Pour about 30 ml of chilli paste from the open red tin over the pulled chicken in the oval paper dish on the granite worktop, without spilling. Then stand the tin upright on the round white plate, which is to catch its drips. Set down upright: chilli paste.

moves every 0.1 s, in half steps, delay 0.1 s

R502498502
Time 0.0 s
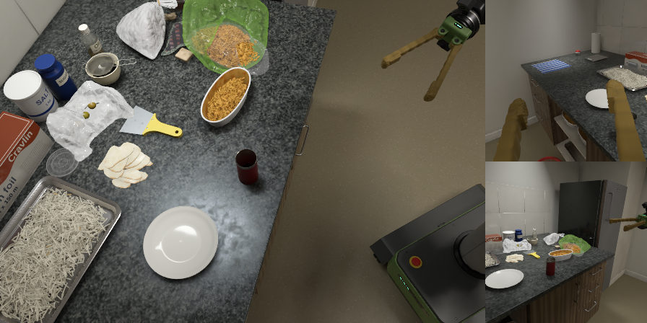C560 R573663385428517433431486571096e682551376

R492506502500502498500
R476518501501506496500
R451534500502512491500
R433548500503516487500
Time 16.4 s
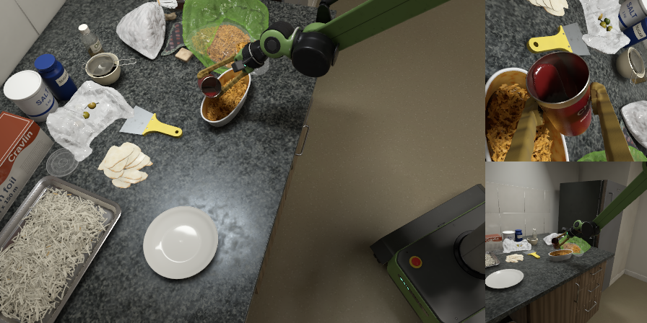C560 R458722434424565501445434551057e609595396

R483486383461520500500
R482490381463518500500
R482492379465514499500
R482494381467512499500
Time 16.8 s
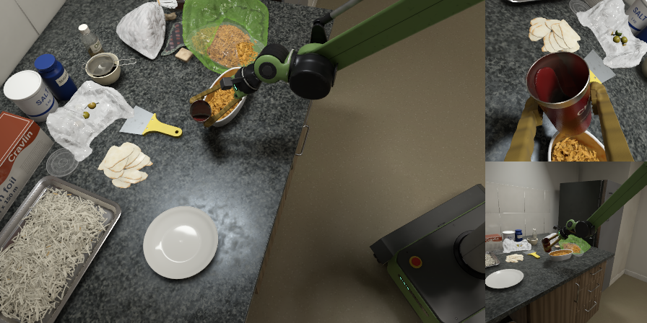C560 R454720411424565495453450572057e608592387

R483496383467512499500
R482500381469512499500
R482504381471510496500
R484508379471510496500
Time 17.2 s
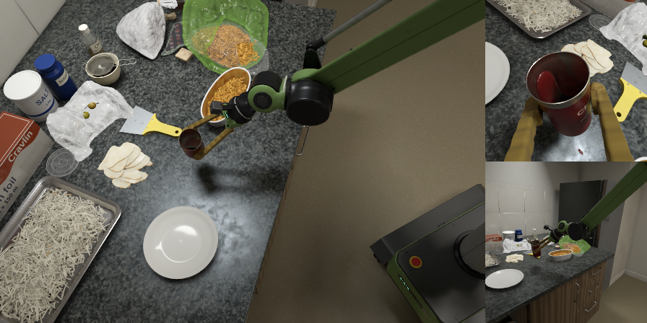C560 R449720382424564487461472587057e605592375

R485512383472510496500
R483516383472508496500
R483520383472508494500
R484524387476506493500
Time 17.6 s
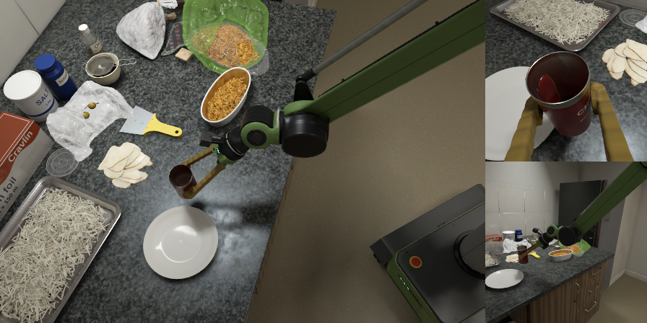C560 R445725356426563479467492594057e601596365

R485524395485500495500
R489520410494496499500
R492516434496494501500
R494510454498494500500
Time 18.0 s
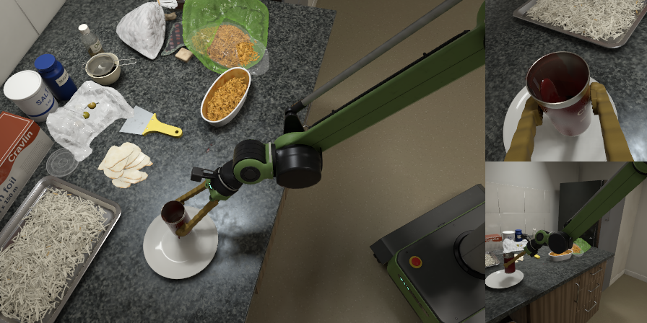C560 R442730335427563474466499594057e597601357

R498504480
R501498496
hold
hold
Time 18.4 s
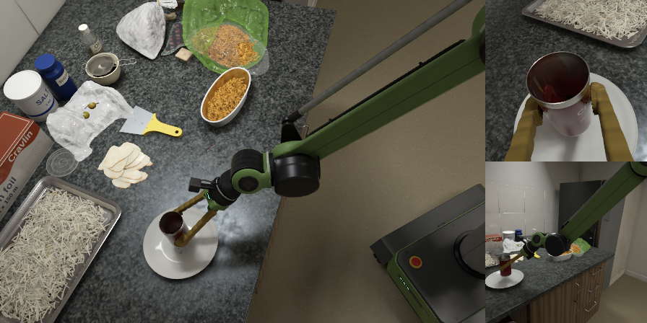C560 R441731333427563473465500594057e597602356

hold
hold
hold
hold
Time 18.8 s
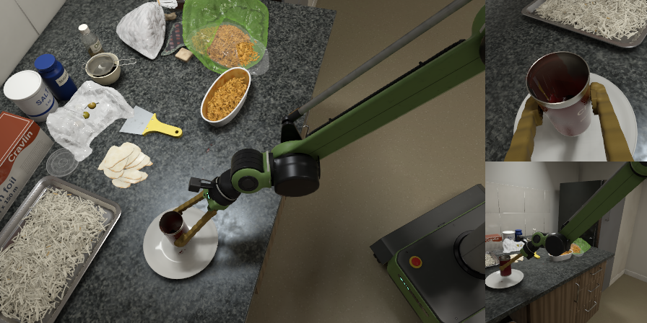C560 R441731333427563473465500594057e597602356

hold
hold
hold
hold
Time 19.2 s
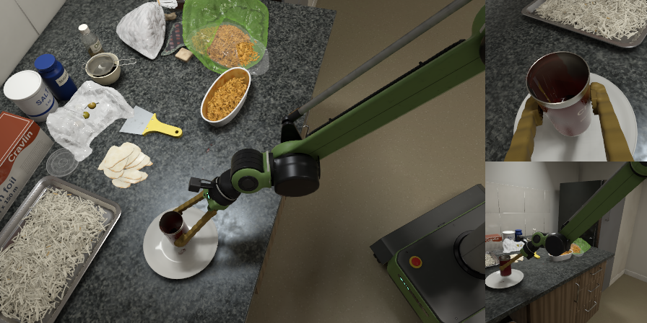C560 R441731333427563473465500594057e597602356

hold
hold
hold
hold
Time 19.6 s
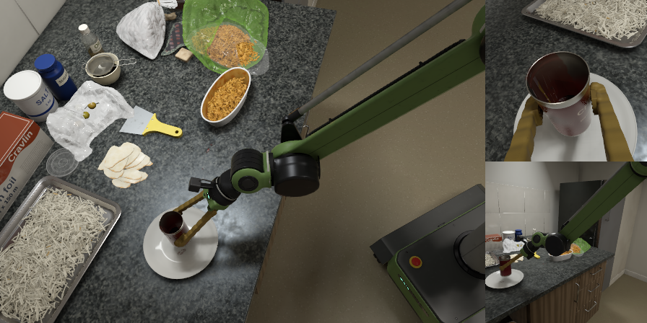C560 R441731333427563473465500594057e597602356

hold
hold
hold
hold
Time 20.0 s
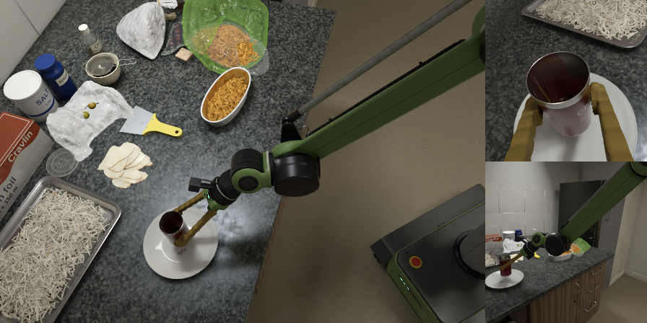C560 R441731333427563473465500594057e597602356

hold
hold
hold
hold
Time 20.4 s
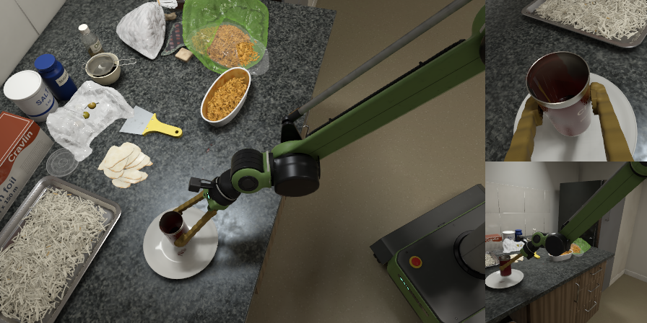C560 R441731333427563473465500594057e597602356

hold
hold
hold
hold
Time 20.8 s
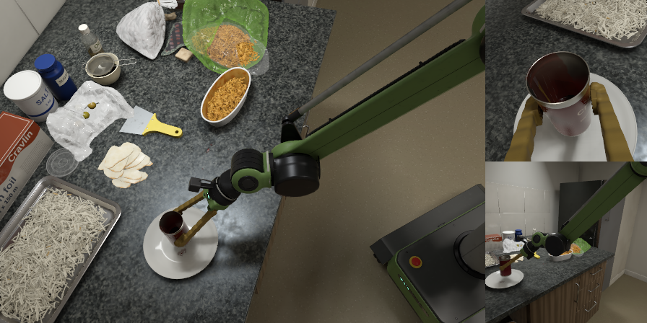C560 R441731333427563473465500594057e597602356

hold
hold
hold
hold
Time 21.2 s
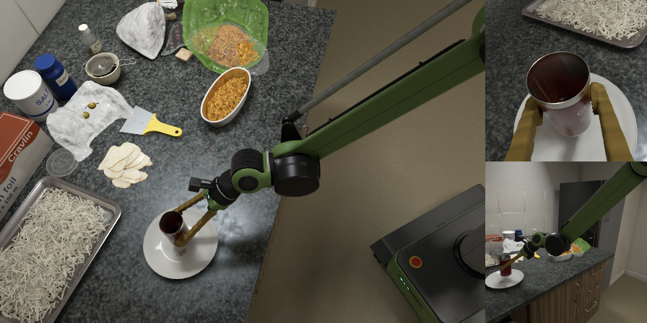C560 R441731333427563473465500594057e597602356

hold
hold
R502508500
R502520500
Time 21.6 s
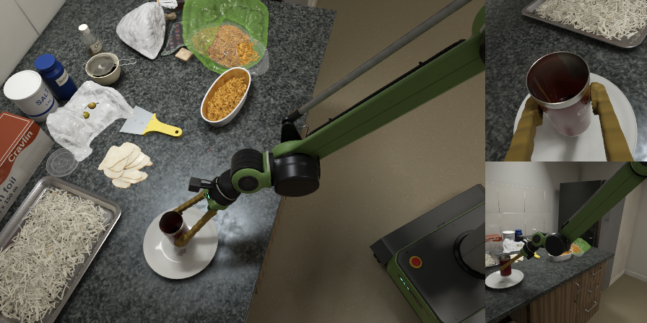C560 R441731333427563473465500594057e596603356

R502530502
R502532502
R502528502
R500520502
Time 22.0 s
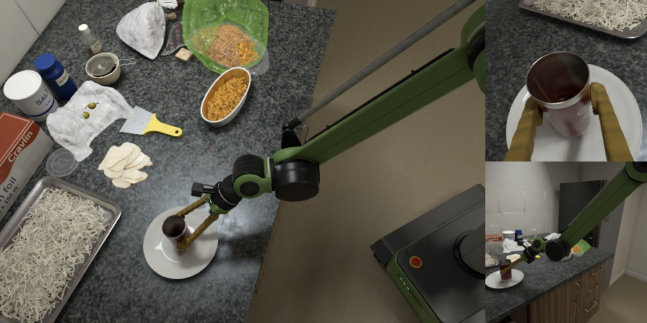C560 R441739333427563473465500594057e593607356

R502508502
hold
hold
hold
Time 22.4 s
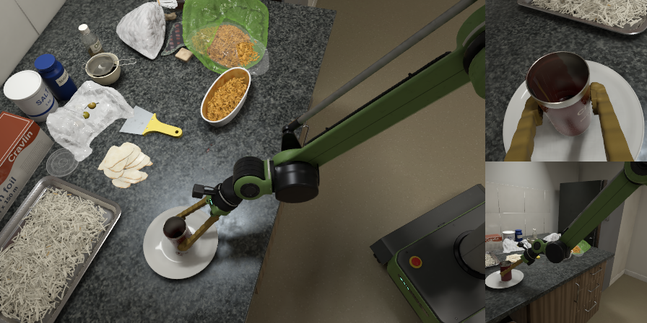C560 R441739333427563473465500594057e593608356

hold
hold
hold
R500504500500500500533
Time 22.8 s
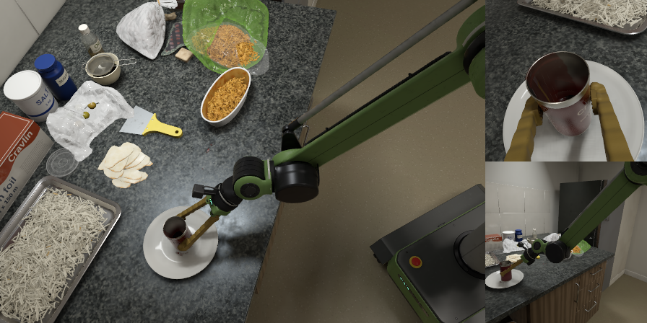C560 R441739333427563473465500594057e593608356

hold
hold
R502496502
hold
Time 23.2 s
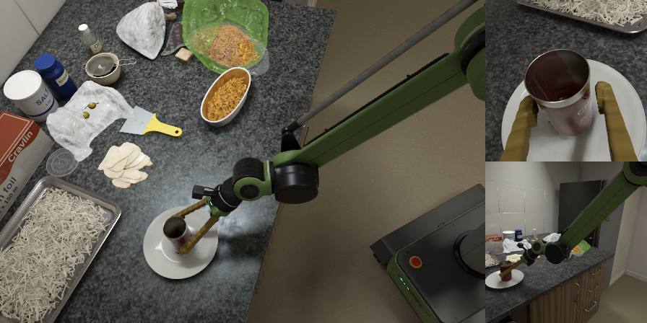C560 R441740333427563473465500594080e593608355

hold
hold
hold
R502496502
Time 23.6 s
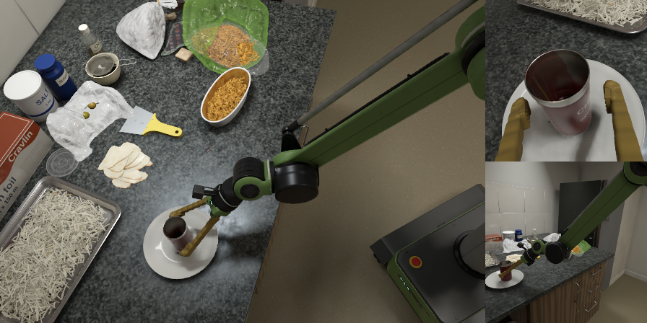C560 R441740333427563473465500594090e593608356

R513488505
R524476509
R538462514
R547452518
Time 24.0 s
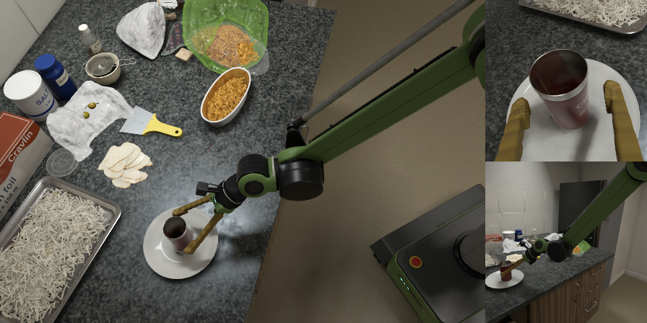C560 R446736334427563473465500594090e596603356

R552440523
R554434523
R551438520
R542446515
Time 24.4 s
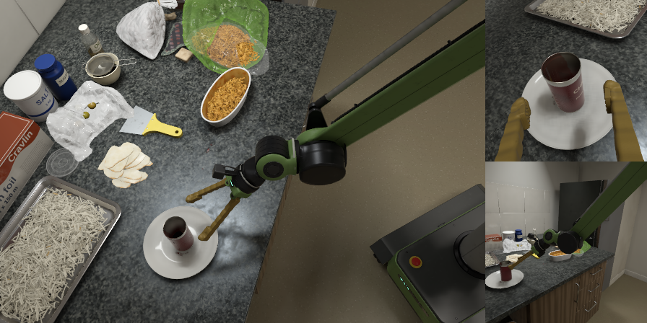C560 R456724338427563473465500594090e604592358

R529460512
R521472510
R511484506
hold
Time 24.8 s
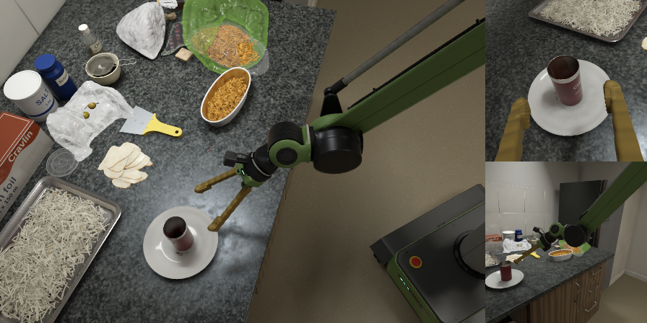C560 R462717340427563473465500594090e612584360

hold
hold
hold
hold
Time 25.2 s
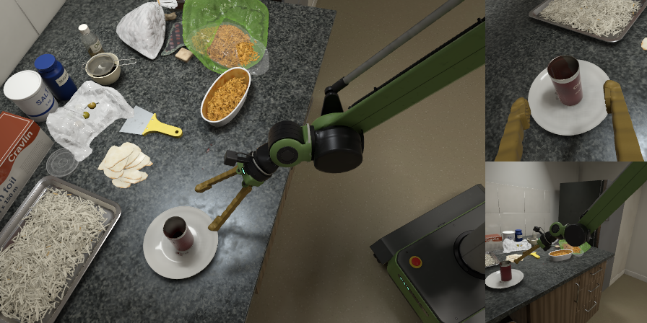C560 R462717340427563473465500594090e612584360

hold
hold
hold
hold
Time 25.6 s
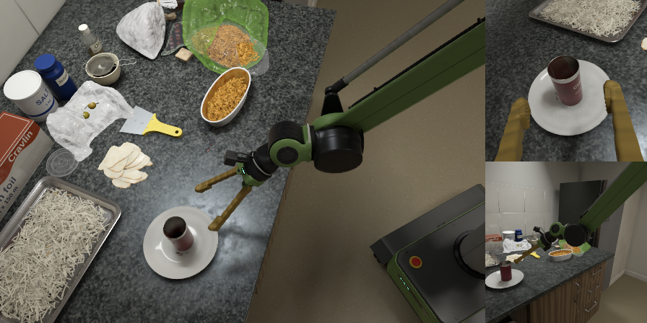C560 R462717340427563473465500594090e612584360

hold
hold
hold
hold
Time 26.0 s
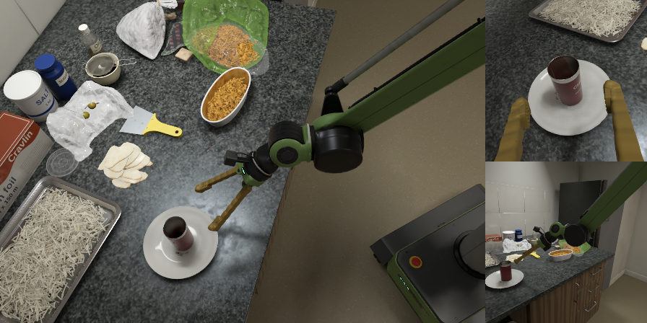C560 R462717340427563473465500594090e612584360

hold
hold
hold
hold
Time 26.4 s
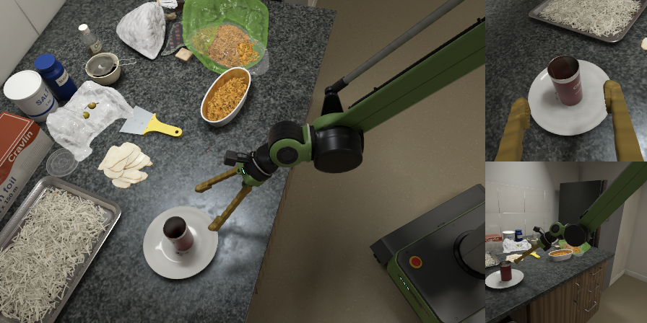C560 R462717340427563473465500594090e612584360

done
